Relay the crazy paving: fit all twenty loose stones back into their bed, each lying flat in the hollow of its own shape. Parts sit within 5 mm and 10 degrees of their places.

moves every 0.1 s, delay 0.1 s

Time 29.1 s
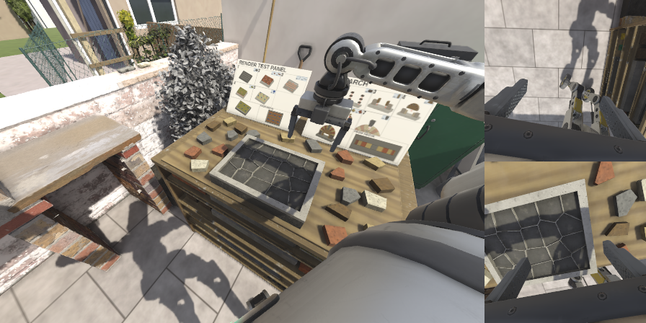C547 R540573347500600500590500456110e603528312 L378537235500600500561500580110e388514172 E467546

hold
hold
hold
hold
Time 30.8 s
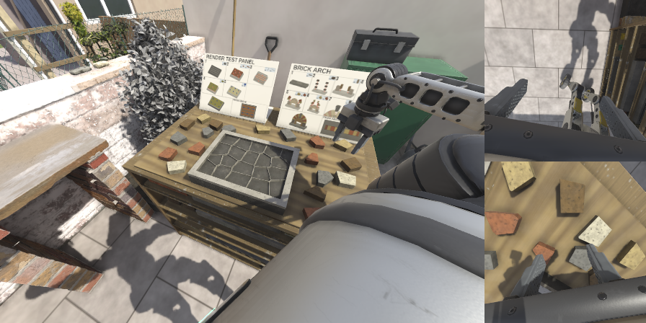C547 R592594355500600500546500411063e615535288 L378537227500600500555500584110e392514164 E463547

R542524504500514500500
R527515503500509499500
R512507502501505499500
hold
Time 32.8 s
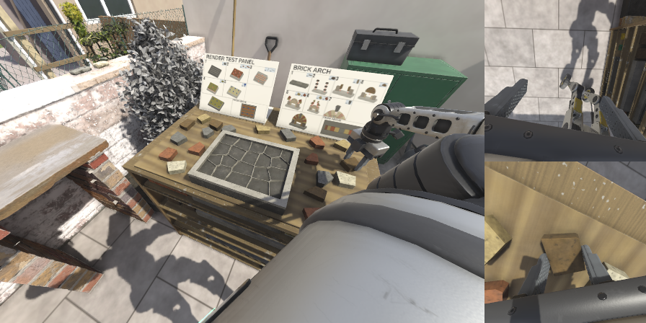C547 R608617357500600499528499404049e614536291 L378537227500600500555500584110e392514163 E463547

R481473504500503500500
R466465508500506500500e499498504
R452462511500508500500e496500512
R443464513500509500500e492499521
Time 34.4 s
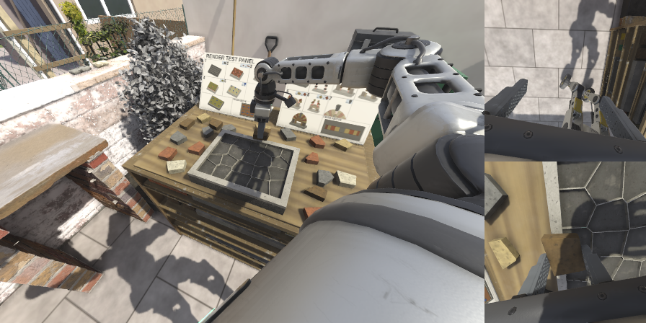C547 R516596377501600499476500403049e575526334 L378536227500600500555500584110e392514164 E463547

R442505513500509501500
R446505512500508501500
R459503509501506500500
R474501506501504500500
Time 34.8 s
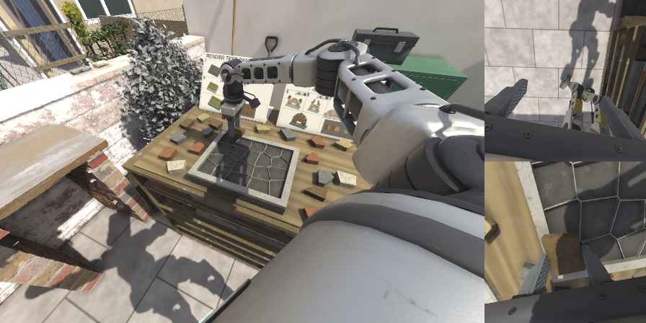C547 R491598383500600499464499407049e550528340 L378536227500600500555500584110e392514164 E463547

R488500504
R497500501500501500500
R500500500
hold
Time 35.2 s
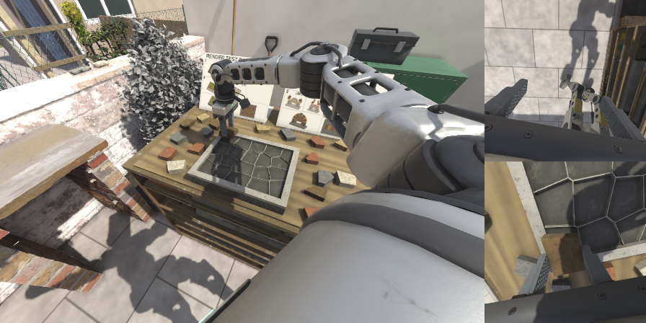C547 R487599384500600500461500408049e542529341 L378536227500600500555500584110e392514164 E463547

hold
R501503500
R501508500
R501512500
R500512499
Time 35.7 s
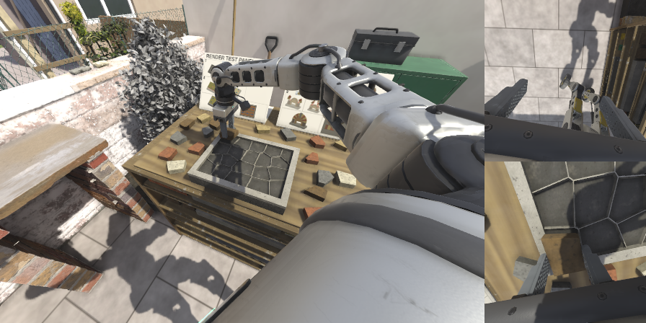C547 R487602384500600500461500408049e542531341 L378536227500600500555500584110e392514164 E463547

R500511499
R500508500
R500506501
R500504500
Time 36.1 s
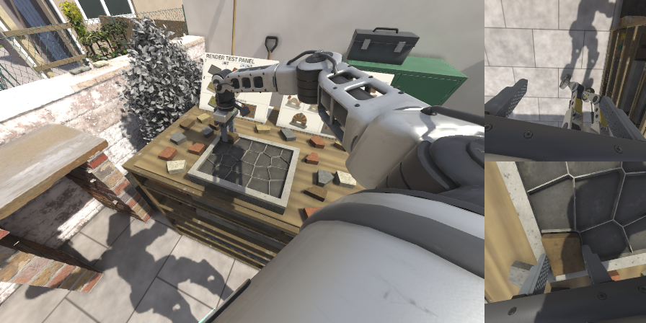C547 R487606384500600500461500408049e541532340 L378537227500600500555500584110e392514164 E463547

hold
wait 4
R501500500
hold
hold
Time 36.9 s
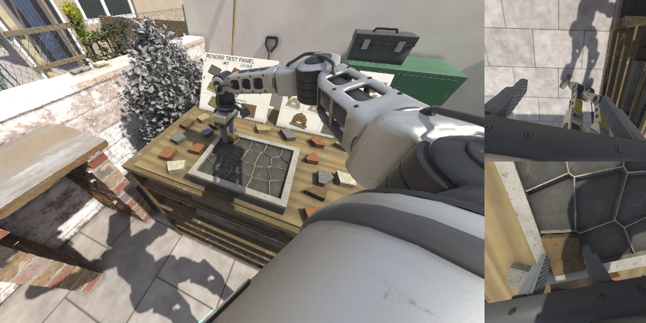C547 R487606384500600500461500408049e541533340 L378537227500600500555500584110e392514164 E463547

hold
R500500500500500500510
hold
hold
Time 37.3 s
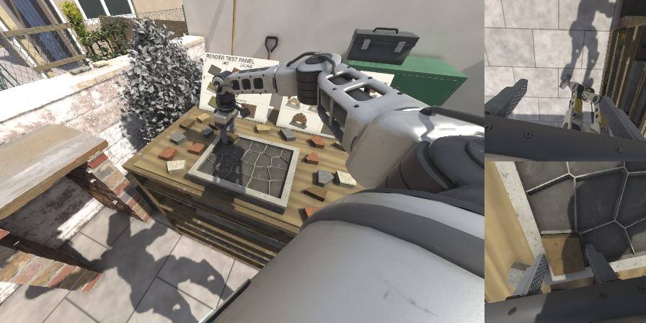C547 R487606384500600500461500408059e541533340 L378537227500600500555500584110e392514164 E463547

hold
R501496500
R502490500500501500500
R509484500500507500500
R519479501500516500500
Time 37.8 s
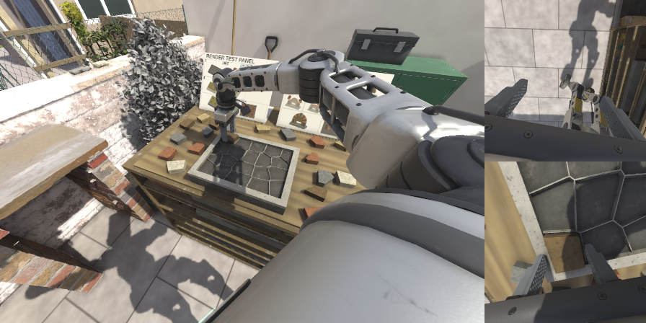C547 R489602384500600500457500410059e544531341 L378537227500600500555500584110e392514164 E463547

R530480503500525501526
R539488503500533501500
R543496503499537500500e535493494
R544499503499538500500
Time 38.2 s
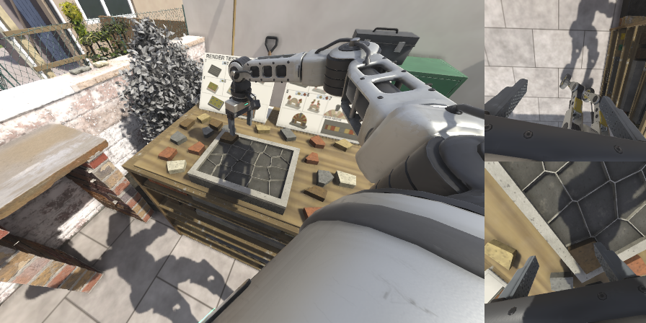C547 R505597385499600500421500439085e558527339 L378537227500600500555500584110e392514164 E463547

R545500503500539500500
R545501504500539500500
R545501504499538500500
R545500503499538500500
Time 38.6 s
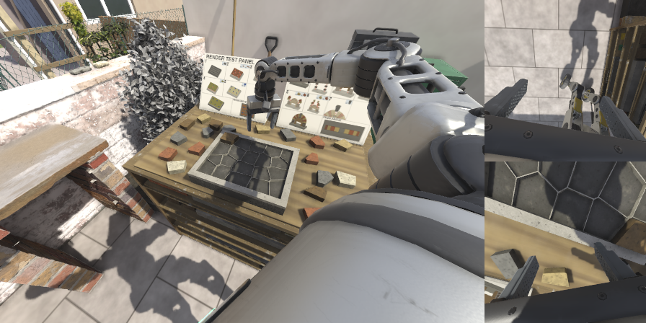C547 R522597387499600500401499487085e570527336 L378537227500600500555500584110e392514164 E463547

R545500503500539499500
R545500504500539499500
R545502504500538500500
R545504503500538500500
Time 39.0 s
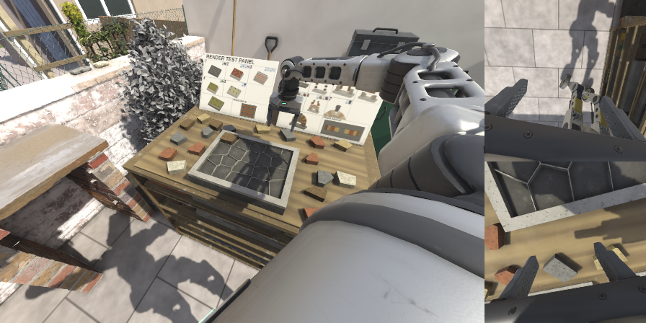C547 R542597388499600500411500545085e581528331 L378537227500600500555500584110e392514164 E463547

R545505503500539500500
R544507504500539500500
R544508504500538500500
R545509504500538500500
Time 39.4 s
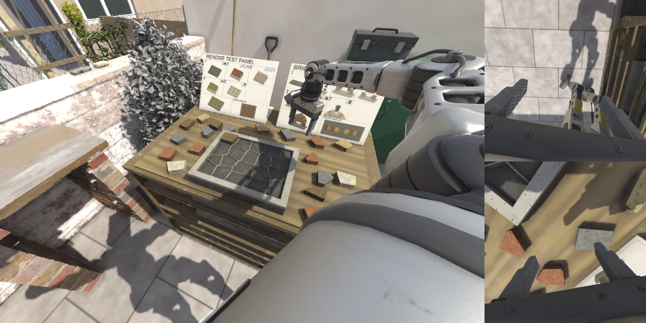C547 R565600390499600500458499591085e591530324 L378537227500600500555500584110e392514164 E463547

R544509503500537500500
R542507503500536500500
R535506503500530500500
R525504502500521500500
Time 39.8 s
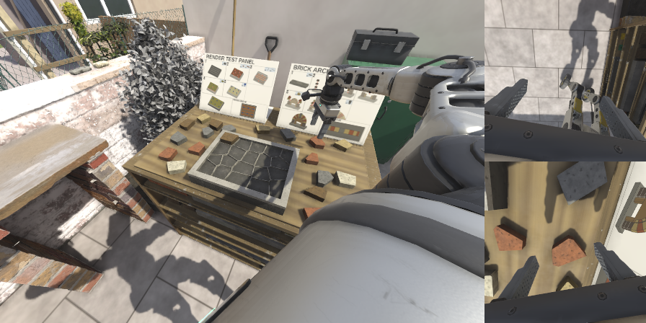C547 R581603392499600501506500600085e593531322 L378537227500600500555500584110e392514164 E463547

R514502501500512500500
R505501501500505499500
hold
R500500500
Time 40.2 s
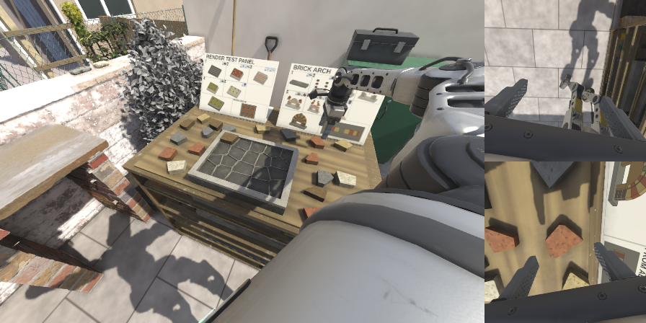C547 R587604392500600501522499598085e593531322 L378537227500600500555500584110e392514164 E463547

hold
R500505500
R499513500
R499520499499500500500
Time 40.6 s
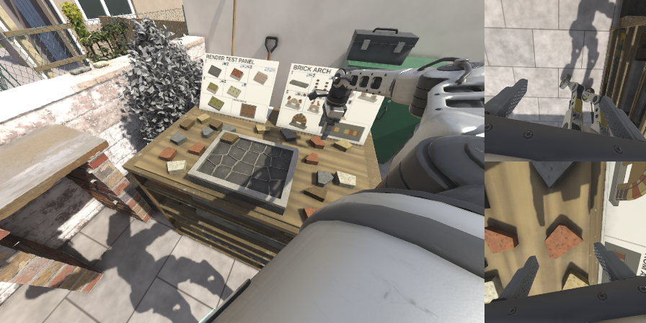C547 R587606392500600501521499598085e593531323 L378537227500600500555500584110e392514164 E463547

R500524499
R500522500
R500516500
R500510500
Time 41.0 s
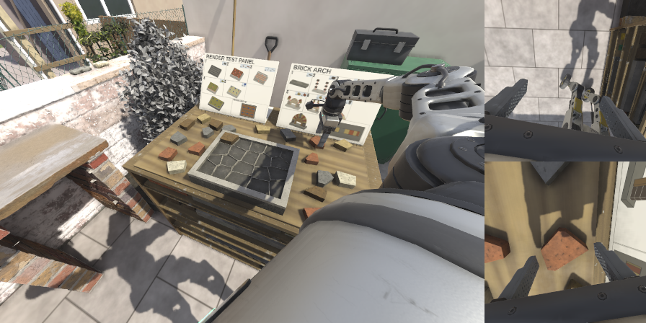C547 R587616392500600500521500598085e590534325 L378537227500600500555500584110e392514164 E463547

hold
R500501500500500500460
R499500500500500500460
R499500500500500500460
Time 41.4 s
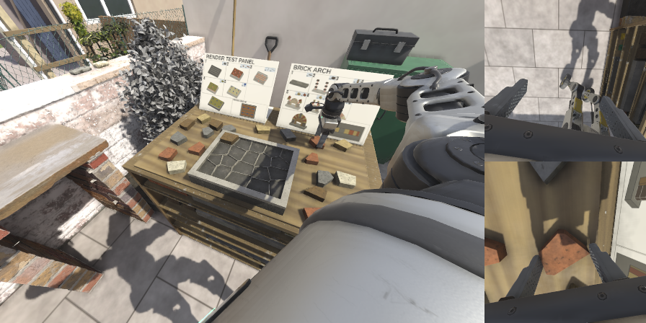C547 R587617392500600500521500598070e589535325 L378537227500600500555500584110e392514164 E463547

R500500500500500500490
R500496500500499500490
R499490499500499500490
R493480496500493500500
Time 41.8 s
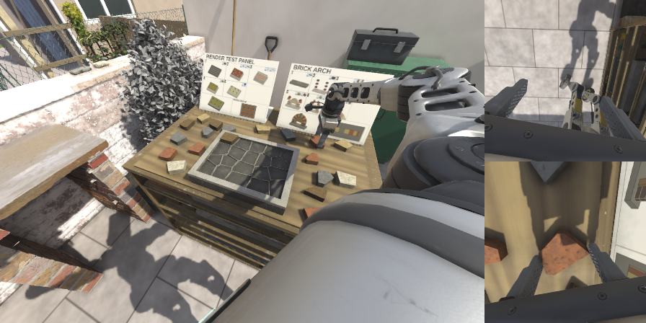C547 R586615391500600500520500598070e590534325 L378537227500600500555500584110e392514163 E463547

R486469492500484500500
R478463488500476500500
R471463484500469501500
R467468481500465501500
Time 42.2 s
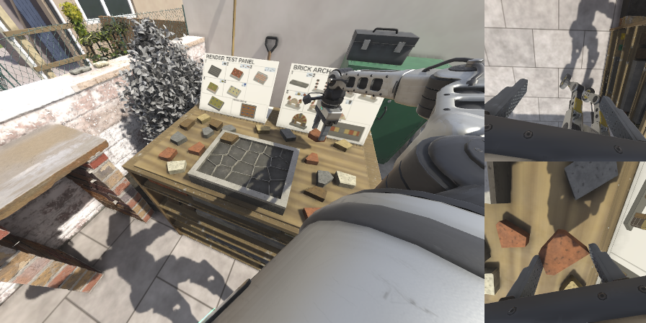C547 R579603388500600500492500600070e595531320 L378537227500600500555500584110e392514164 E463547

R467477481500463500500
R467487481499463500500
R466495481499463500500
R466500480500463500500
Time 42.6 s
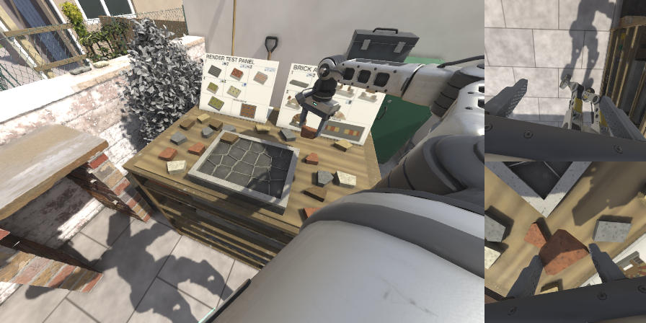C547 R564594379500600500440500580070e599530317 L378537227500600500555500584110e392514164 E463547

R466500480500463500500
R466500481499463501500
R466501481499463501500
R466502481500463500500
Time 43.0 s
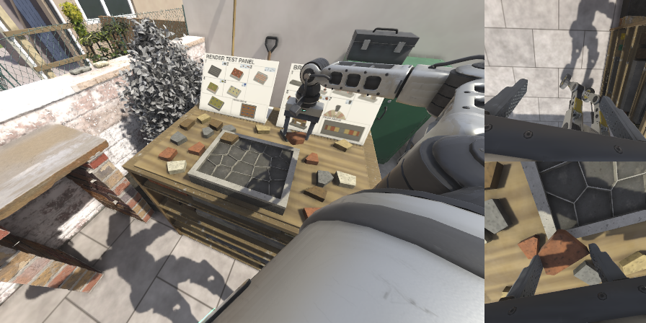C547 R549594370500600499406500534070e598530318 L378537227500600500555500584110e392514164 E463547

R466503481500463500500
R466505481500463500500e489497511 Le500501500
R466506480500463500500
R467504481500464501500
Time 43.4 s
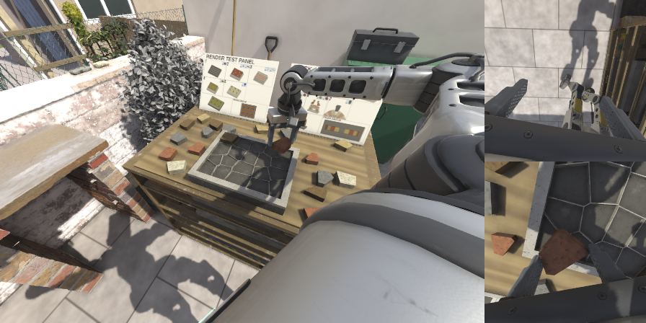C547 R534596362500600500403500477070e594530322 L378537227500600500555500584110e392514164 E463547

R469505482499466501500
R474504486500472500500
R481503490500480500500
R490501494500488500500
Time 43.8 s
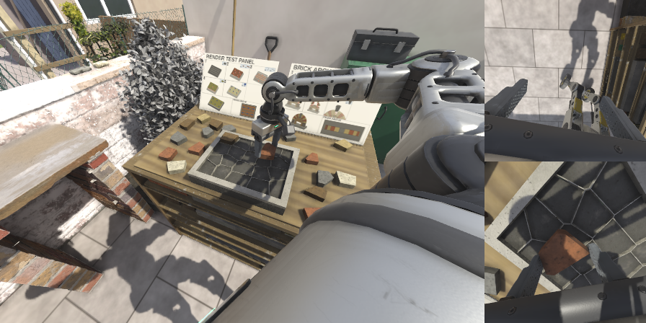C547 R521598354500600500424500435070e587530327 L378537227500600500555500584110e392514164 E463547

R496500497
hold
hold
R500504501
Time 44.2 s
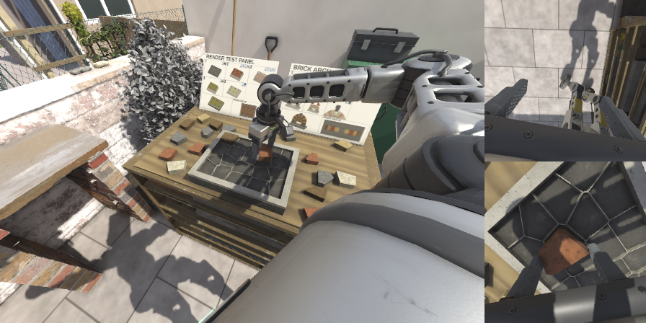C547 R520599353500600500429500430070e586530328 L378537227500600500555500584110e392514164 E463547

R500509501
R500512501
R500512501
R500511500
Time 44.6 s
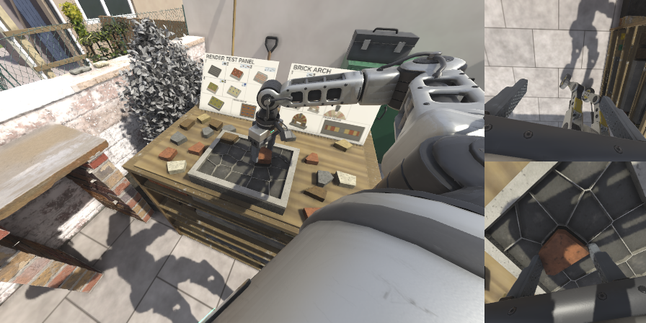C547 R520603354500600500429500430070e585531329 L378537227500600500555500584110e392514164 E463547

R500509500
R500506500
R500504500
hold
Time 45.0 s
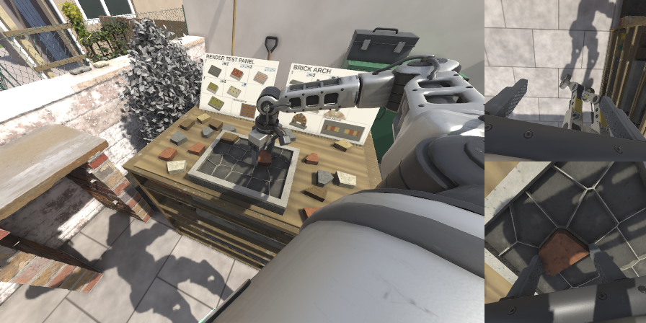C547 R520606354500600500429500430070e584532329 L378537227500600500555500584110e392514164 E463547

hold
R500500500500500500510
hold
hold
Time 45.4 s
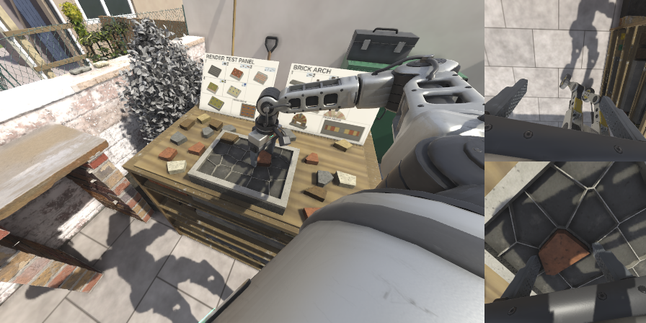C547 R520607354500600500429500430080e584532329 L378537227500600500555500584110e392514164 E463547

hold
R500499500
R500494500
R503488501500502500500
R511481504500511500500
R520479507500520501490
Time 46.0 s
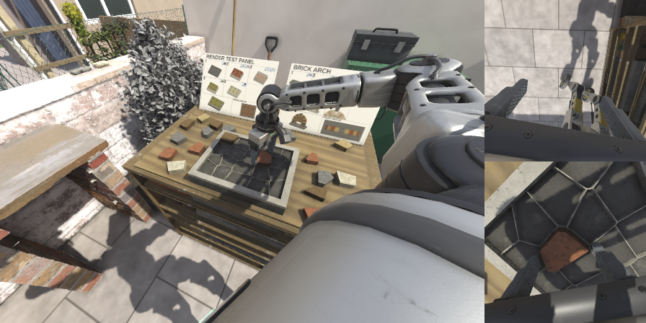C547 R521603354500600500426500432080e587531328 L378537227500600500555500584110e392514164 E463547

R529484510500527500500
R535491513499533500500
R537497514499536500500
R538500514500537500500
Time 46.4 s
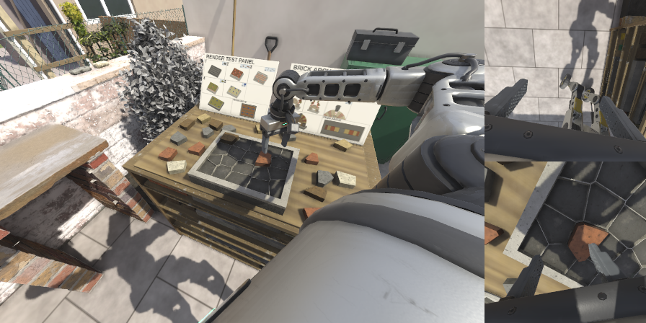C547 R532597358499600500407499464070e593530322 L378537227500600500555500584110e392514164 E463547

R539501514500537500500
R538501514500537500500
R538500514500537499500
R538500514500537499500
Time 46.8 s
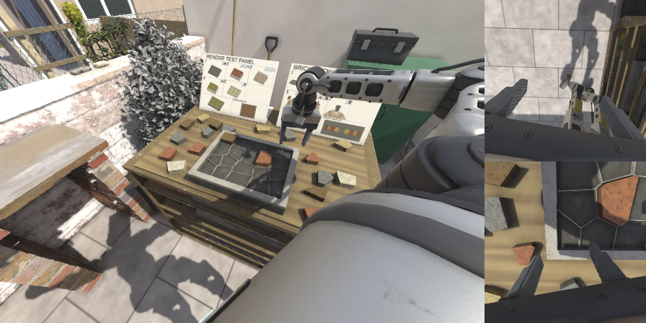C547 R551597365499600500404499528070e602530314 L378537227500600500555500584110e392514164 E463547

R538500514500537500500
R538500515500537500500
R538501515500537500500
R538502514500537500500
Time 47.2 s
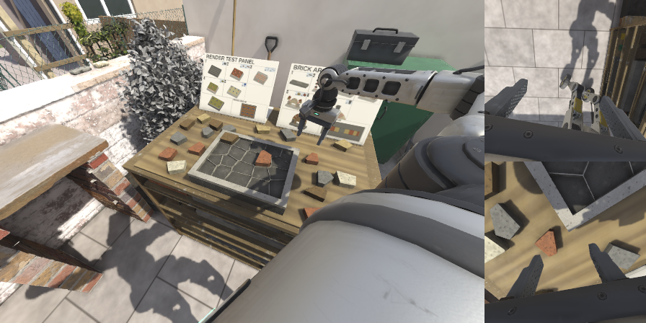C547 R568597372499600500435500576070e604530310 L378537227500600500555500584110e392514164 E463547

R538504514500537499500e502504498 Le500500499
R538505514500537499500
R538506515500537500500
R538508514500537500500
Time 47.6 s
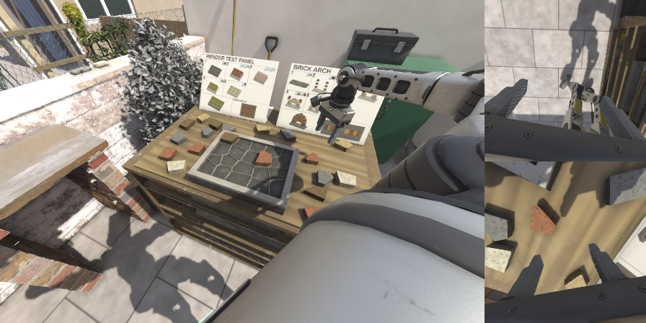C547 R585599378499600500487500599070e604530310 L378537227500600500555500584110e392514164 E463547

R538509514500537500500
R538508514500536499500
R536507513500535499500
R533506512500532500500
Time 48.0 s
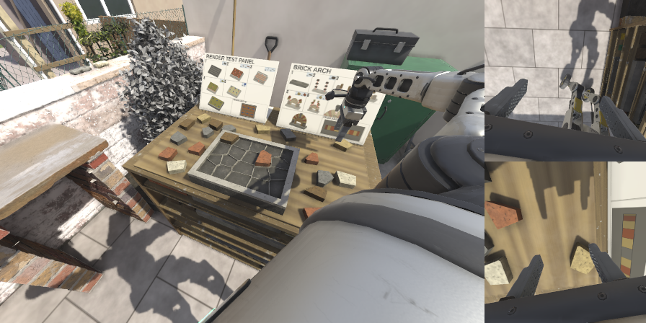C547 R602602385499600500543500590070e600531315 L378537227500600500555500584110e392514164 E463547

R526504510500524500500
R517503507500516499500
R508501503500508499500
hold
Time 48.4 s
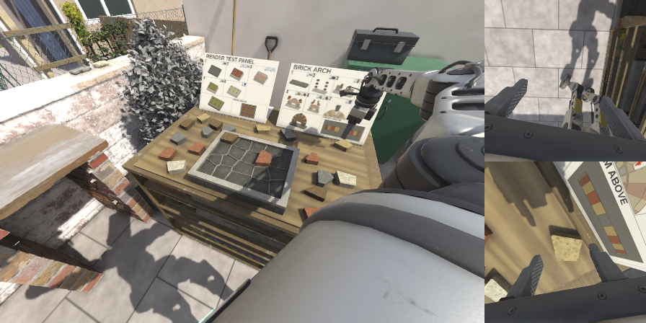C547 R612604388500600500570501572070e595532320 L378537227500600500555500584110e392514164 E463547

R500500500
hold
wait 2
R501509499
R501518498
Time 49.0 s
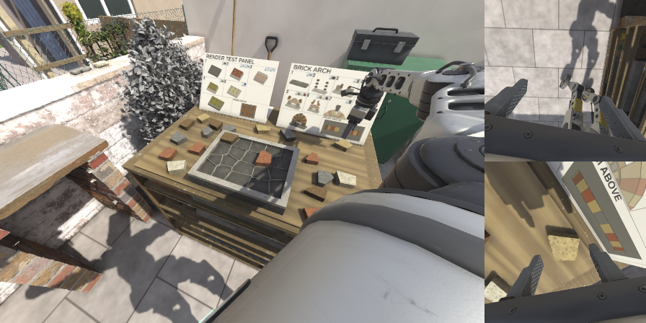C547 R612605388500600500570500571070e595532320 L378537227500600500555500584110e392514164 E463547

R501524498
R501524499500501500500
R500519500
R500513500
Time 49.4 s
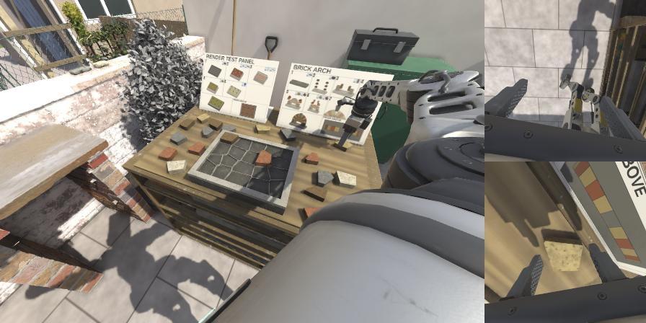C547 R612615388500600500571501571070e593535322 L378537227500600500555500584110e392514164 E463547

R500507500
R500502500500500500460
R500500500500500500460
R500500500500500500460
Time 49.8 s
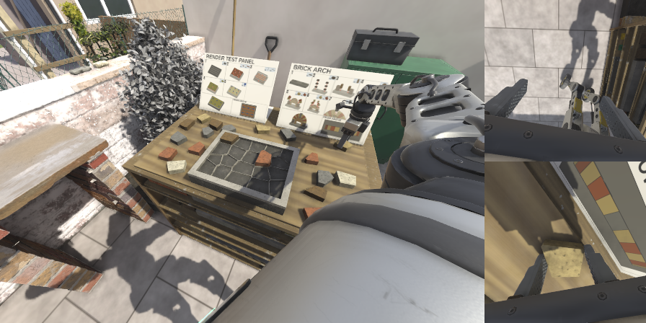C547 R612617388500600500571500571056e591537324 L378537227500600500555500584110e392514164 E463547

R500500500500500500490
R499499500500500500490
R498493499500499500490
R495484497500496500500
R485475491500489500500
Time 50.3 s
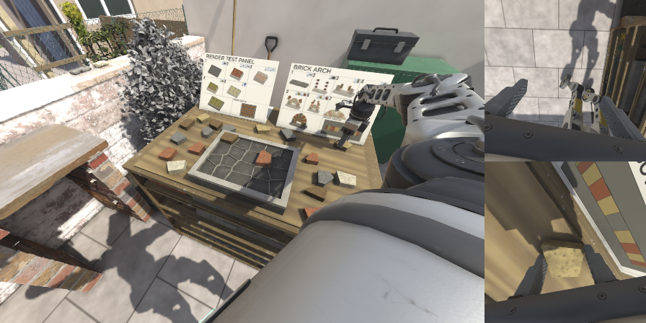C547 R612615387500600500570500572056e594535321 L378537227500600500555500584110e392514163 E463547

R475469487500482500500
R465466482500475500500
R456465477500468501500
R450470474500463501500e517501476 Le500499500
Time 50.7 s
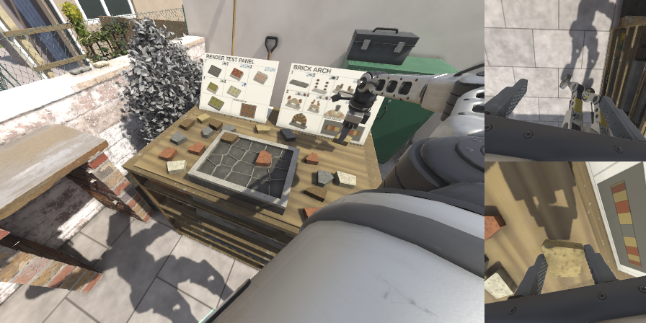C547 R602604382500600500549500587056e603530312 L378537227500600500555500584110e392514164 E463547

R447480472500461500500
R445491471499460500500
R445498470499460500500
R445500471499460501500
